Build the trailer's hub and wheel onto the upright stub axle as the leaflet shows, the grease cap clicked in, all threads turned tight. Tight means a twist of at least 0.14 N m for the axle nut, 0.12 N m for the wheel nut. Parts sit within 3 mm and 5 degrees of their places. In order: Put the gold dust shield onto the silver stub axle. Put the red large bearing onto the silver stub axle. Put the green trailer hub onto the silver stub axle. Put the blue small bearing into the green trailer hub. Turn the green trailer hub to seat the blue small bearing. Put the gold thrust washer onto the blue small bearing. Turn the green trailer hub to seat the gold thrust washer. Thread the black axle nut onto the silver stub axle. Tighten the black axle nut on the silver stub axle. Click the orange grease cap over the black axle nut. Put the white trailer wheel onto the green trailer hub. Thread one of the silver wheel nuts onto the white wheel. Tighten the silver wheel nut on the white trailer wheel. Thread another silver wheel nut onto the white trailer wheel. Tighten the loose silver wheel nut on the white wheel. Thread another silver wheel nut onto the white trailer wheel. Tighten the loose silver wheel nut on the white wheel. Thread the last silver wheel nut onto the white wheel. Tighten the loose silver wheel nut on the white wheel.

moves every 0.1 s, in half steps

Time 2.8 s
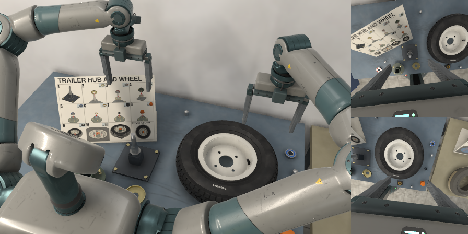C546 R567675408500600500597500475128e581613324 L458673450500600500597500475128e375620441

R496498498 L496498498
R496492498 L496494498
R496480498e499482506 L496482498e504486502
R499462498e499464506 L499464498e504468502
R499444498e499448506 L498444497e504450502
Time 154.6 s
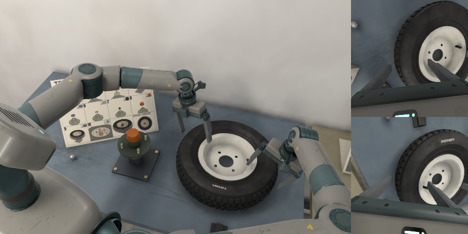C546 R581748412479596516423474558128e583664318 L519748458521597485578475443127e422669452

R486546505 L506548491
R486546505 L507546492
R489546506 L505546494
R489546506e494518525 L505544494
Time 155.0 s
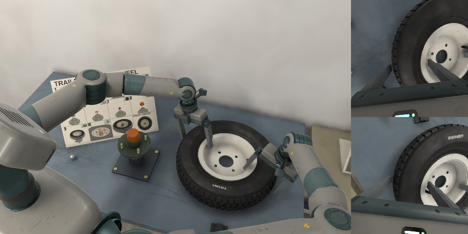C546 R579757413479596515423474558128e582668320 L520757457521597485578474442127e424674450

R491540504 L504540495
R492528503 L501528494
hold
hold
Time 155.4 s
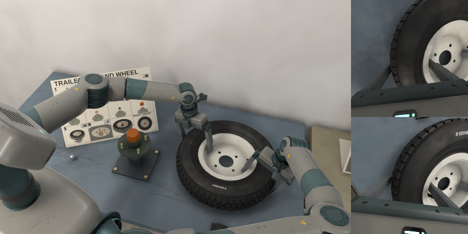C546 R578762413479596515423474558128e582669322 L521762457520597485578475442127e425678449

hold
R496496498500500500460 L499498498500500500460
R496496498500500500460 L499498498500500500460
R499496498499500498460 L499496498499500498490
R499496498499500498490 L499496498499498498490
R497496500499500498490 L499496498499498498490
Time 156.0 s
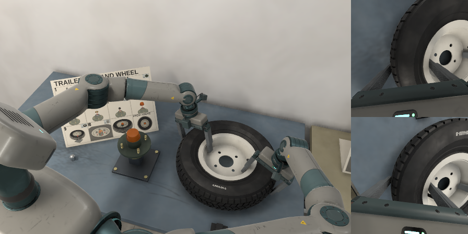C546 R578762414479596516423474558125e582669322 L521762457520597485578475442125e425678449

R494496502499500498490 L502496496
R491496504 L507496492
R488496507 L510496490
R484496509 L513496488
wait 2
R484496509500500500500
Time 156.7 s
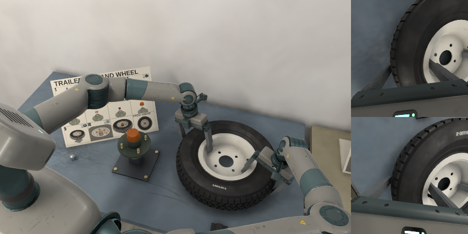C546 R578762414479597515423474558125e582670323 L521762457520597485578475442125e426678449

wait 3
R484482509 L513482488
R484466509 L513468488
R484446509 L513446488
R484424509 L513424488
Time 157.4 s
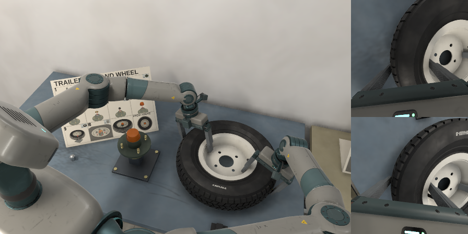C546 R578762414479597514423474559125e582669322 L521762457520597484578475442125e425677449

R482404509 L509404486500498497500
R479398508 L507398482
R479400508 L508400484
R481404512 L509404486
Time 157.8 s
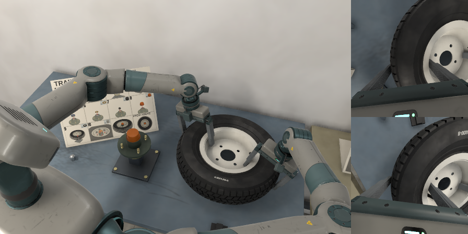C546 R578750413479597514424475560125e583664320 L521750457520597485578476443125e424670451

R484406512 L510404487
R484404512 L510404487
R483402510 L509402486
R482402509 L508402484
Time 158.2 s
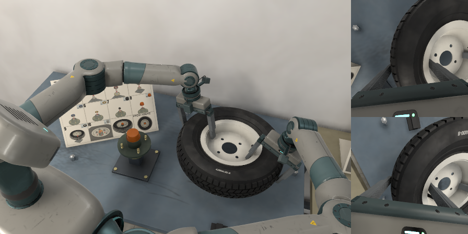C546 R578739413479597514424475560125e583659319 L522739457519597485578476443125e423664452

R480402510 L508402484
R481402512e496464515 L509402486
R481404512e496464518 L509404486
R481402512e495462514 L509402486
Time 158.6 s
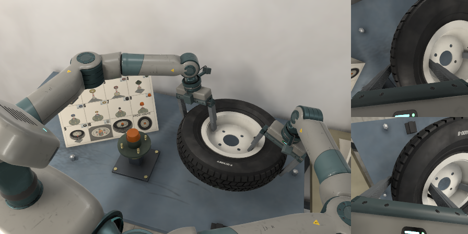C546 R578729413479597514424475560125e583654318 L522729457519597485578476443125e423657452

R480402510 L508402484
R482402509 L508402484
R482402509 L508402484
R480406510 L508406484
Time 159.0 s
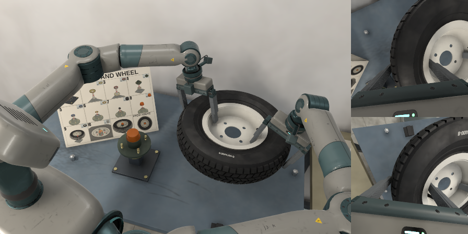C546 R578717413479597514424475560125e583649318 L522717457519597485578476443125e423651452

R480414510 L508414484
R480426510 L508426484
R480444510 L508444484
R480458510
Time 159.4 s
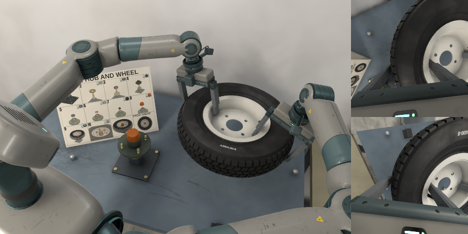C546 R578707413479597514424475560125e582646318 L522707457519597485578476443125e423646451

hold
L508472484
hold
hold
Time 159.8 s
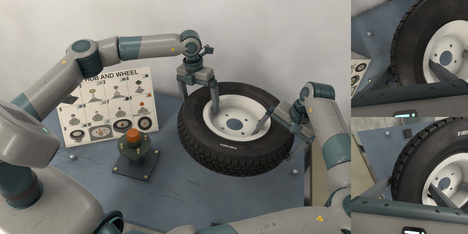C546 R578707414479597514424475560125e582646318 L522707457519597485578476443125e423646451

hold
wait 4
R467474510 L494474485
R451474512 L479474486
R427472512 L454474489
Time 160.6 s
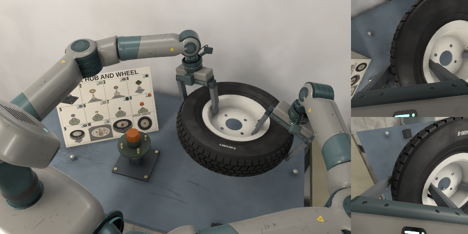C546 R577707414479597514424475560125e582646318 L520707457519597485578476443125e421646452

R406472515 L436472491
R390472517 L420472493
R383472517 L411472494
R378474517 L408472494
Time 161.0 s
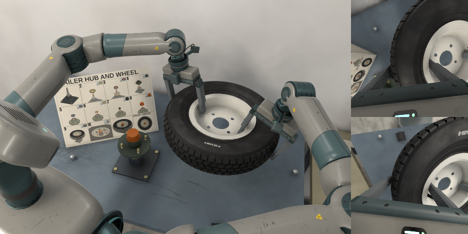C546 R564706415480597514424475560125e582645319 L507707459520597485578476443125e408646458

R378474517 L406472495499502498500
R376476515 L406474495
R376474515503498500500e486480548 L406474495
R376474515e484478552 L406474495
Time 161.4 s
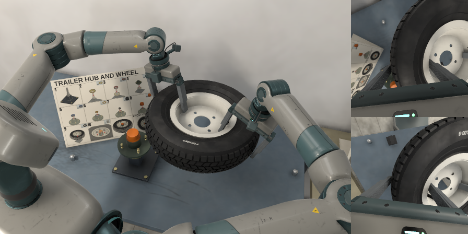C546 R547706416480597514424475560125e581644323 L491707460519597485578476442125e392647462

R376474518e482476556 L406474495
R376476518 L404474495
R376476518 L406474495500502497500
R378476517 L406474495e416492501
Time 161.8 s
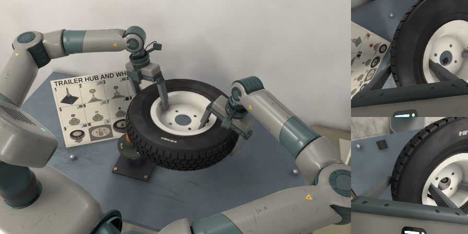C546 R530706418480597514424475561125e579642330 L474706462519597485578476442125e375647464

R378476517 L406476495
R376476515 L406476495
R376476515504498502500 L406476495
R378476514 L406476495
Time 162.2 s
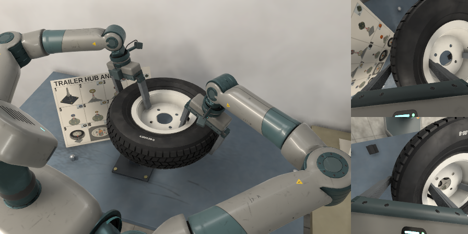C546 R513706420480597514424476561125e575640340 L457706464520597485578476442125e359648463

R379478515e459474576 L409476495
R379478515 L409476495
R381478514 L411478494499502498500
R388486514 L418486494e430502480
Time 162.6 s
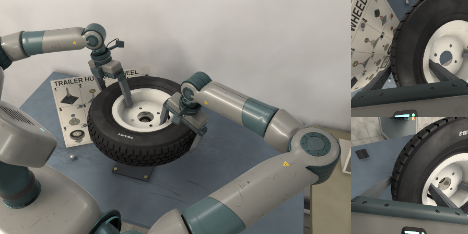C546 R496706421480597514425476561125e569636350 L440706466519597485577476442125e343649460

R400498513506498501500 L430498493e441504482
R426516511 L456514491
R450530507 L479530488
R472540506 L499540486
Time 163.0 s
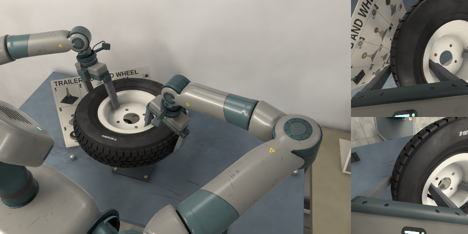C546 R485711422481597515425476561125e564637359 L429711467519597485577476441125e333651457

R482544506 L511544484
R485536506 L515536486
R484524505 L514524485
R484506505 L512506486499502496500
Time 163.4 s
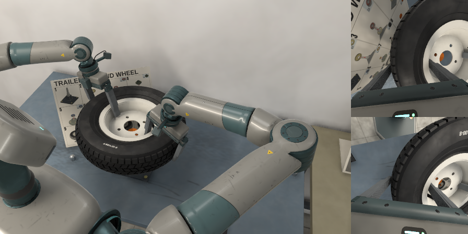C546 R484721422480597515425475561125e564643361 L429721467519597485577476441125e332656457

hold
hold
hold
hold
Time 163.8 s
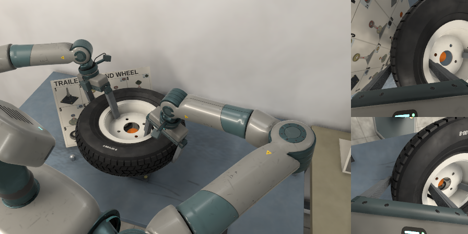C546 R484722422481597515425476561125e564644361 L428722467519597485577476441125e332657457

R486488505 L516486485
R486496505504498502500 L516496485
R485510504 L516508485
R485518504 L515518486
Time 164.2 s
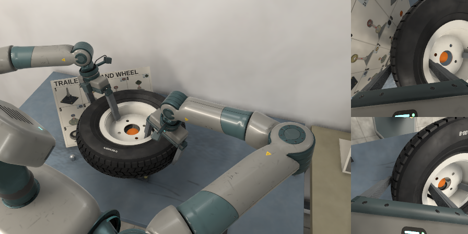C546 R484725422480597515425476561125e564646361 L428726467519597485577476441125e332658457

R486526505 L516526488
R486528505 L515528486498502497500e518512507
R486528505e491520514 L515528486
R486522505 L515522486
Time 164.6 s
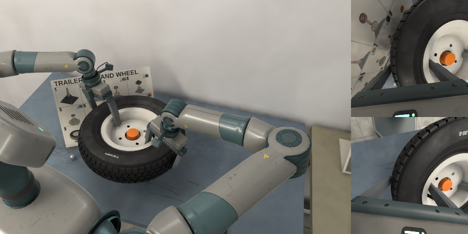C546 R484734422480597515425476562125e564651362 L428734467519597485577476441125e332661457

R486514505 L515514486
R486508505 L515508486
R485506506 L515504486
R486504508 L516502488
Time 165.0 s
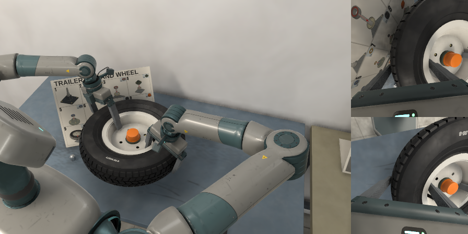C546 R484739422481597515425476562125e564653363 L428739467519597485577476441125e333663457

R486502508 L515500486
R485502506 L515500486
R485496506 L515494486
hold
